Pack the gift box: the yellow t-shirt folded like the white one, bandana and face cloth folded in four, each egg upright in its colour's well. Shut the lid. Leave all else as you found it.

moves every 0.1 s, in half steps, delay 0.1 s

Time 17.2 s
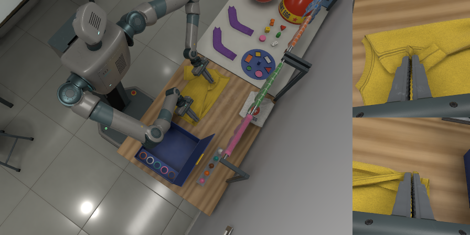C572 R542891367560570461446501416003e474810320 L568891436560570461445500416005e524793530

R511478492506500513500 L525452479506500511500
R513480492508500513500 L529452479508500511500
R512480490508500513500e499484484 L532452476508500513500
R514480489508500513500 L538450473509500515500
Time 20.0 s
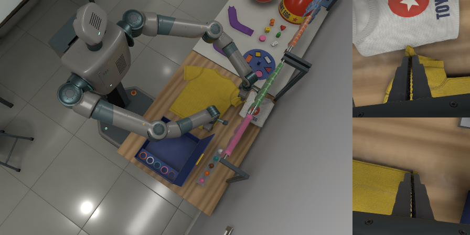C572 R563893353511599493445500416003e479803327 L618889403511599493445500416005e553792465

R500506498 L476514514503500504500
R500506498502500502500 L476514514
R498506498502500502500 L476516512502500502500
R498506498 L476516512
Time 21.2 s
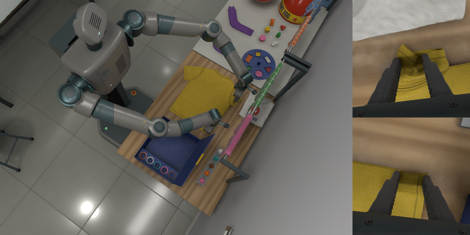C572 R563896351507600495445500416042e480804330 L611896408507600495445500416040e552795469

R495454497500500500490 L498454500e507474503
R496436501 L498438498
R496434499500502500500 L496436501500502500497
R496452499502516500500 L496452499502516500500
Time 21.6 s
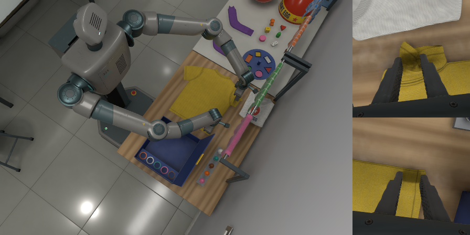C572 R563890350507600495445500416032e480801326 L611890408507600495445500416033e552791471

R496474499502532500500 L498474498502530500500
R496492499502544502497 L500490498502542500500
R496496499502546502500 L500496498502546502500
R496496499502546502500 L498496498504548501500
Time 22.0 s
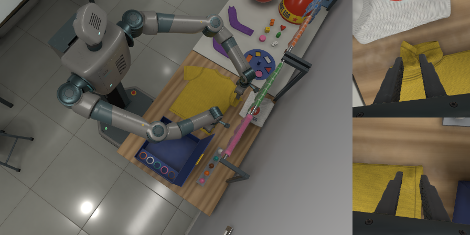C572 R562885350506600495434500425029e480798324 L611884408507600495434500425030e553788472

R494496499502546500500 L498496498504548499500
R495496497502548500500 L497496496504548499500
R496496499504548499500 L498496498504548499500
R496496499504548501500 L498496498502548500500e504500479
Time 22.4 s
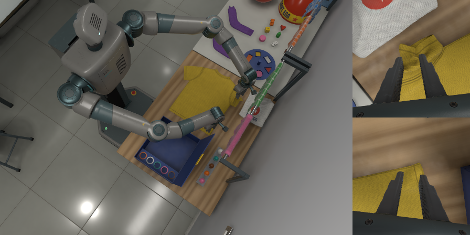C572 R562884350504600495416501446029e480798325 L611884407505600495416501447030e553789471

R496496499504548501500 L498496500502548500500
R496496499502548502500 L500494498502548500500
R496496499502548500500 L498494498504546501500
R496496499502548500500 L498494498504546501500
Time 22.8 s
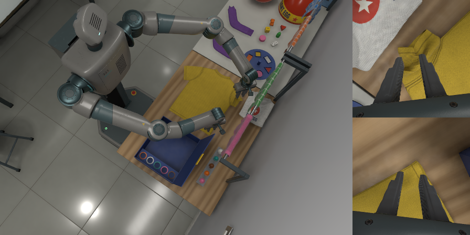C572 R562884350503600496404502473029e480799326 L611884407503600495404502473030e553788469

R495496497502546500500 L498496498504546499500
R495496497502546502500 L500496498502548500500
R494496499502546502500 L500496498502548500500
R496496499502548502500 L500496500504548501500
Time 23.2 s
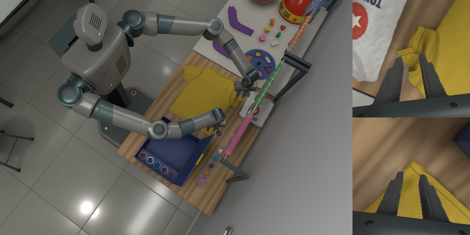C572 R562884349502600497400502501029e481799326 L612884407502600497400502501030e553789467

R496496499502548500500 L498496500504548499500
R496496499504548499500 L498494498504548499500
R496496499504548499500 L498494500502546500500e501498482
R496496499502548502500 L498494498502546500500
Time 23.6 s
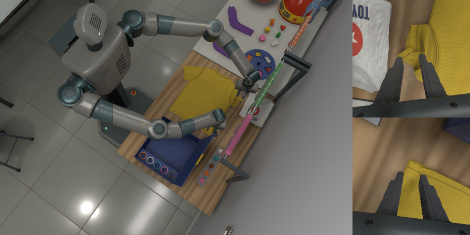C572 R562884349501600498404501529029e481799327 L612884407500600498404501529030e553789466

R496496499502544502500 L500496498502544500500
R496496501502530500500 L498498498502532500500
hold
R496496499500504500500 L496496501
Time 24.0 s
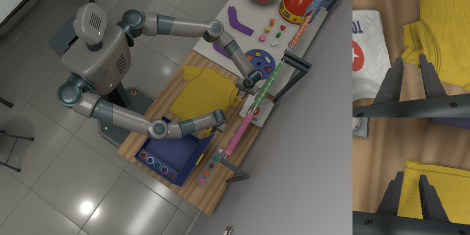C572 R562884349500600500415500553029e481799327 L612883407500600499415500553030e553789464

hold
R496496501500500500500
R496500499 L498500500500500500497
R493516497 L502516500502500500497
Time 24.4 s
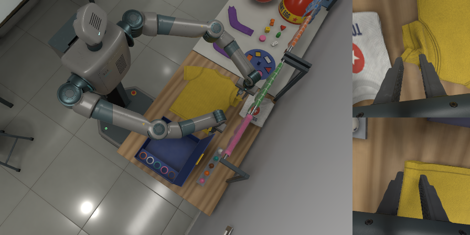C572 R562883349500600500416500555029e481799327 L612883407500600499416500554030e553789464

R489536496 L506534499
R487552494 L510550500
R487554496 L511552502
R489540498 L506542501
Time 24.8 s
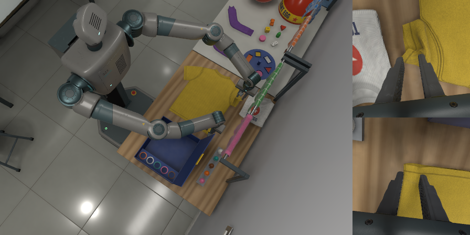C572 R561888349500600500416500555029e480802328 L614888407500600500416500555027e553792460

R494526499 L502526502
R494514501 L498514500
R496512499 L496512501
R496510499 L496512499
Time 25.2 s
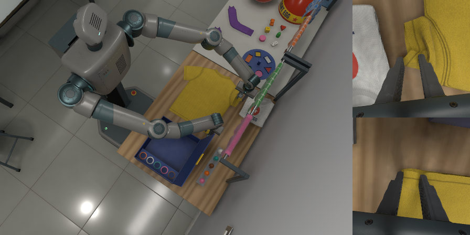C572 R560895348500600500416500555029e479805330 L615895407500600500416500554027e552796456

R496510499500500500497 L496510499
R496506499500500500508 L498506500
R496504499500500500490
hold
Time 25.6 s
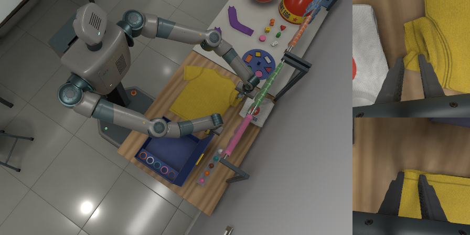C572 R560896348500600500416500554027e480806331 L615896407500600500416500554027e551798455

R496504499500500500508
hold
hold
hold
